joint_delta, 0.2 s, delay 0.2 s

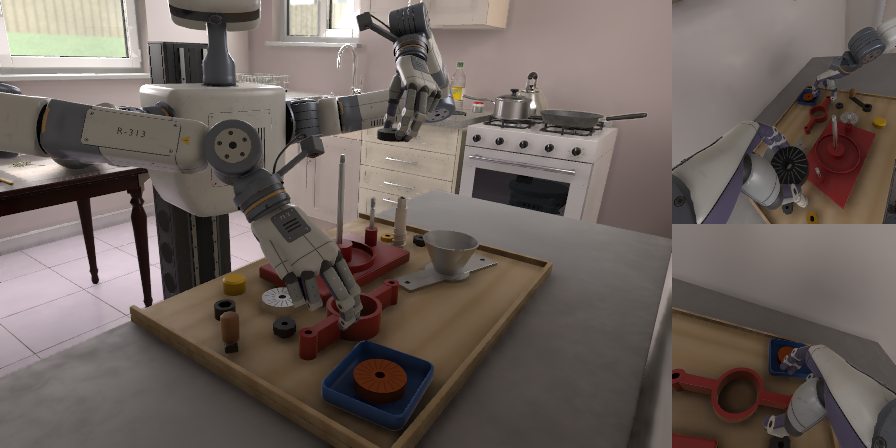R joints 113 53 -112 105 73 -52 72, 617 -206 907, 5 28 -96, 99 -13 2, 70, tips 15 4 124, 24 89 125, 6 90 125, -10 41 66, -22 39 59. L joints 104 50 -65 114 98 -82 49, 462 111 1082, -11 -24 -97, -90 43 0, 51, tips 15 -14 125, 24 -80 126, 7 -80 125, -10 -43 56, -22 -42 51. Torso joints 544. Base. Camera 1004 -589 1210, -66 67 -34, 70 71 3

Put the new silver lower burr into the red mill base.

R514608507672526508392499t500500500i500500501m500499500r500500500l500500500 L501500500499501499500486t502484498i499509499m500509498r500499500l500500500 B500500500
